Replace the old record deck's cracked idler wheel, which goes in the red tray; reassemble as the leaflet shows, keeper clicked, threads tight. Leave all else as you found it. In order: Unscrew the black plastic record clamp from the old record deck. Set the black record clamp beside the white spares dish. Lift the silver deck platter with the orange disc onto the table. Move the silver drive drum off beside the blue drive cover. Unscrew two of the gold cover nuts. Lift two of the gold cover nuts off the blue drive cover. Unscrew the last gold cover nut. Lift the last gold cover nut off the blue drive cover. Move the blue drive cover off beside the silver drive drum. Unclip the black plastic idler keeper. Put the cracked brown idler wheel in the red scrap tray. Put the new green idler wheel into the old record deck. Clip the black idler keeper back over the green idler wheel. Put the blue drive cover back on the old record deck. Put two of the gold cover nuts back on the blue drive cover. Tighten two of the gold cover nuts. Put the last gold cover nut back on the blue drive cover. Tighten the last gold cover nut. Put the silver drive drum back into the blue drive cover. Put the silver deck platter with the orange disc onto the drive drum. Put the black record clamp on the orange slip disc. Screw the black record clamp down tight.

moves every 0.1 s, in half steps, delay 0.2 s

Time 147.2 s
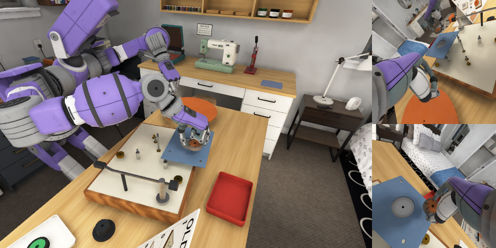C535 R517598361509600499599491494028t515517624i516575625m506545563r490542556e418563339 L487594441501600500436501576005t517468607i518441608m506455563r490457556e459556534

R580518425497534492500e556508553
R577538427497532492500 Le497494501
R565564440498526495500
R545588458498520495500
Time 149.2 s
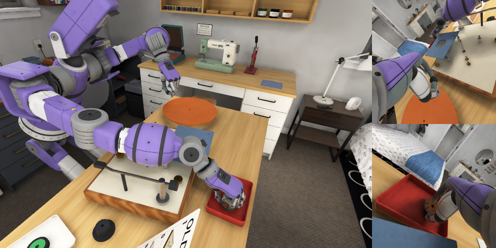C535 R541636338514599494591484461028t516517625i514575626m506545563r490543556e438584360 L487594441501600500436501576005t517468607i518441608m506455563r490457556e459555534

hold
Rt500510498i501490498
Rt500505499i501495499
Rt501500500i501500500
Rt500499500i500501500
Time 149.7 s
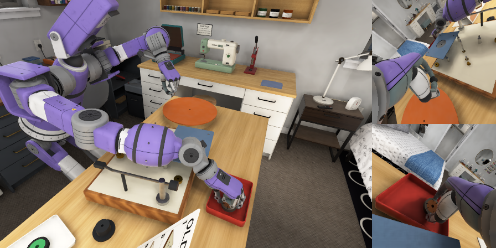C535 R541636338514599494591484461028t515517624i515575625m506545563r490543556e438584360 L487594441501600500436501576005t517468607i518441608m506455563r490457556e459555534

Rt501499500i500501500
Rt500498500i500502500
Rt500497500i500503500
Rt500491500i500508500m500499504r500498504
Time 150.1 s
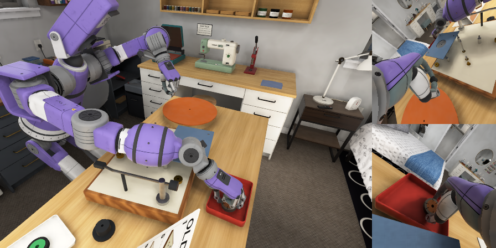C535 R541636338514599494591484461031t516515624i515577626m506545563r490543556e438584360 L487594441501600500436501576005t517468607i518441608m506455563r490457556e459555534

Rt499489500i500509500m500498507r500499505
Rt499489500i500506500m500498507r500499505
Rm500500506r500499505
Rm500501504r500499505
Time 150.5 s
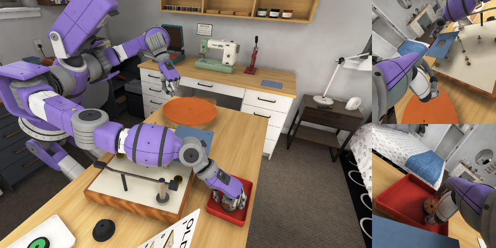C535 R541636338514599494591484461042t515507624i515586626m506543568r490542560e438584360 L487594441501600500436501576005t517468607i518441608m506455563r490457556e459555534

Rm500501503r500499504
hold
Rt500499500
R500500500t500500499
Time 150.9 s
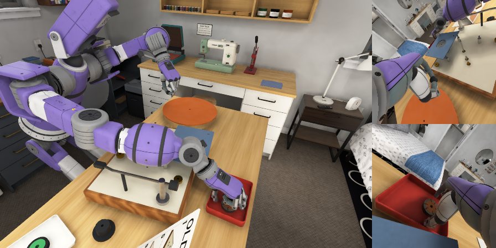C535 R541636338514599494591485460047t515503624i515586626m506544574r490540566e438584360 L487594441501600500436501576005t517468607i518441608m506455563r490457556e459555534

R500498500 Lt504482489i504517490
R501480498t500501500
R500452500t500502500
R496424499500498500500t500504501
R488404497e486446477
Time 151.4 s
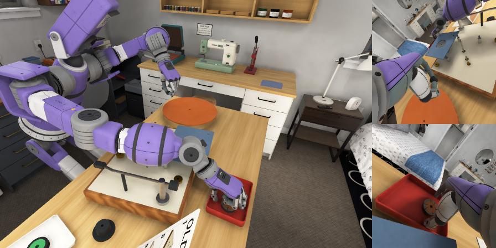C535 R541633338514599494591484460046t515504624i515586626m506544574r490540566e437581359 L487594441501600500436501576004t519467606i518441609m506455563r490457556e459555534

R476398495499496502500t500502500e472440467
R461398491501492503500e462446455
R446412485501488503500e448456442
R428422480501484503500e432464434 Lt500483490i504518489
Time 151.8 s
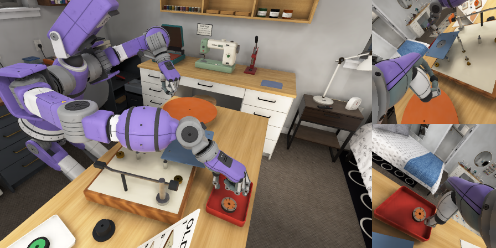C535 R537613337514599494591485463043t515507624i515586626m506544574r490540566e432570351 L487594441501600500436501576004t520467606i518441609m506455563r490457556e459555534

R412440477500480504500e418474430 L500498500
R400458475500478504500e407486430
R395474473500478504500
R393488472502478505500
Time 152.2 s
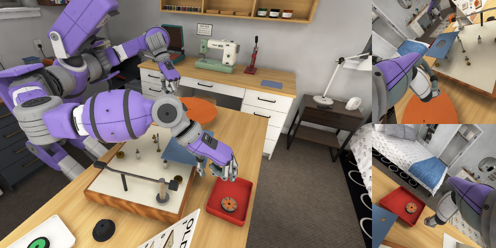C535 R521598333513599495596486474043t515507624i515586626m506544574r490540566e415564337 L487594441501600500436501576004t520467606i518441608m506455563r490457556e459555534

R395496473502476505500
R393500472502476505500
R393500472501476507500
R393502472501478507500
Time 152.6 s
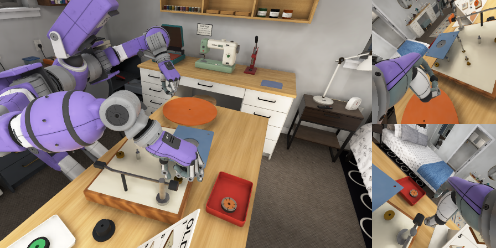C535 R498595327511599497599488490043t515507624i515586626m506544574r490540566e394567326 L487594441500600500436501576004t519467606i518441608m506455563r490457556e459555534

R395502473500478504500
R393502472500476504500
R391500471501476507500
R393500472501476507500
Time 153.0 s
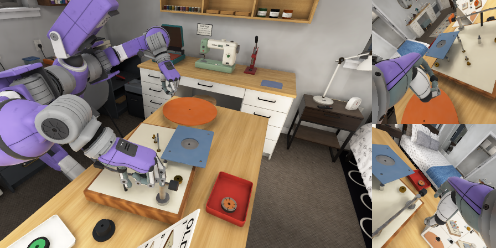C535 R476595321509600498599492507043t515507624i515586626m506544574r490540566e375571322 L487594441500600500436501576004t519467606i518441608m506455563r490457556e459555534

R395500473502476505500
R393502472500476504500
R395502471500478504500 Lt500484490i504518488
R392504469502478505500
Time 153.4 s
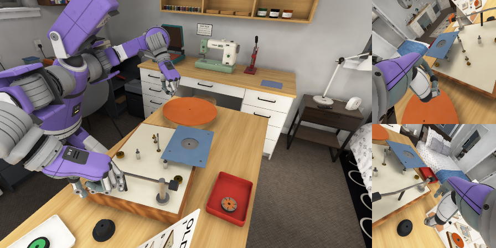C535 R453595316506600499597495524043t515507624i515586626m506544574r490540566e358575323 L487594441500600500436501576004t519467606i518441608m506455563r490457556e459555534

R395512473501478507500e447522513 Le501500498
R396526473500478506500
R411546475500480504500
R423568477500482504500
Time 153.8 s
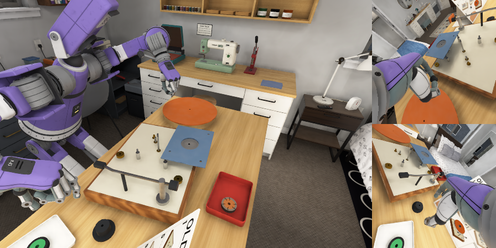C535 R430597310503600500592498539043t515507624i515586626m506544574r490540566e345579326 L487594441500600500436501576004t519467606i518441608m506455563r490457556e459555534

R441584485501488503500
R459598490501492503500e467520519
R477596493
R491580496
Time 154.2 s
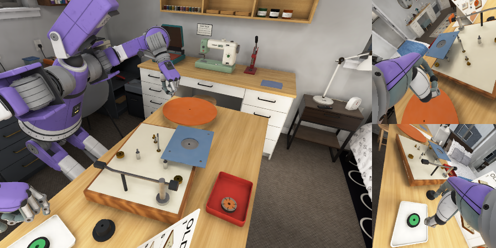C535 R414612306501600500587499549043t515507624i515586626m506544574r490540566e336583331 L487594441501600500436501576004t519467606i518441608m506455563r490457556e459555534

R498550499
R499522502
hold
R500500500
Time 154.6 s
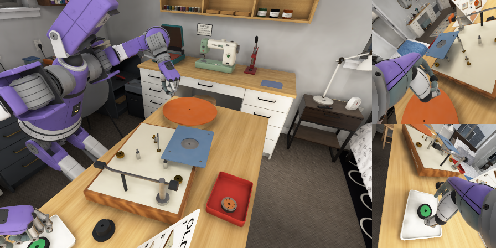C535 R412627305500600501586500550043t515507624i515586626m506544574r490540566e334584332 L487594441501600500436501576004t519467606i518441608m506455563r490457556e459555534

hold
R501508498
R501522498
R500534500500498500500
R500536500
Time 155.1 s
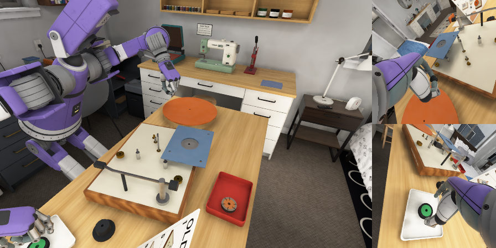C535 R412628305500600500586500550043t515507624i515586626m506544574r490540566e334584332 L487594441501600500436501576004t519467606i518441608m506455563r490457556e459555534

R500532500
R500526500
R500516500 Lt500484491
R500508500
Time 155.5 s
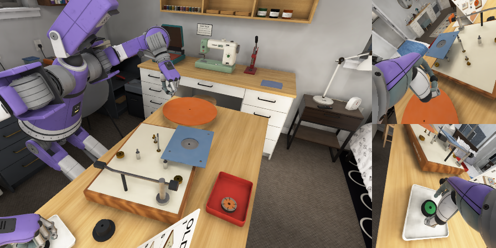C535 R412635305500600500586500551043t515507624i515586626m506544574r490540566e334584332 L487594441501600500436501576004t519467606i518441608m506455563r490457556e459555534

hold
hold
hold
Rt500505500i500496500
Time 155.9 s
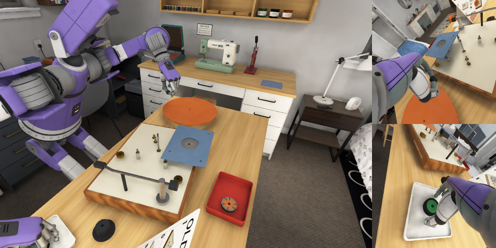C535 R412637305500600500586500551043t515507624i515586626m506544574r490540566e334584332 L487594441501600500436501576003t516467606i518441608m506455563r490457556e459555534

hold
Rt500505500i500496500
Rt500504500i500496500
Rt500504500i500496500
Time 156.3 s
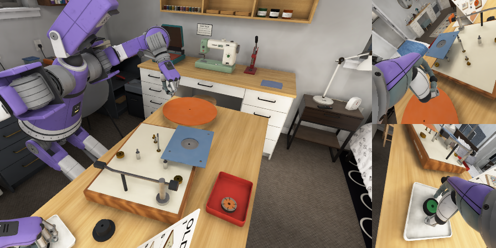C535 R412637305500600500586500551037t515512624i515583626m506544574r490540566e334584332 L487594441501600500436501576003t516467606i518441608m506455563r490457556e459555534

Ri500495500
Rt500503500i500495500
Rt500503500i500494500
Rt500504500i500498500
